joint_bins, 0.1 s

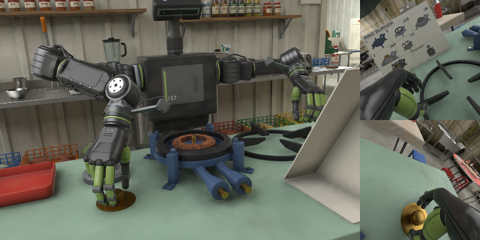R joints 114 47 -122 92 -112 69 -95, 585 -323 23, 0 0 -100, 82 -57 0, 56, tips 15 8 124, 24 80 125, 7 79 125, -10 40 62, -22 39 56. L joints 83 84 -72 132 -112 61 -123, 429 273 75, 14 -21 -97, -99 0 -15, 32, tips 15 -23 124, 21 -71 125, 4 -70 125, -12 -71 121, -27 -73 110. Torso joints 260. Base. Camera 1195 -368 325, -92 29 -25, 31 95 -5

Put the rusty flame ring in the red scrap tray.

133 128 131 126 133 133 122 135 128 128 128 128 127 128 128 128 128 128 128 128 128 128 128 128 128 128 128 128 128 128 85 128 128 128 128 128 128 128 128 128 128 128 128 128 128 128 128 128 128 128
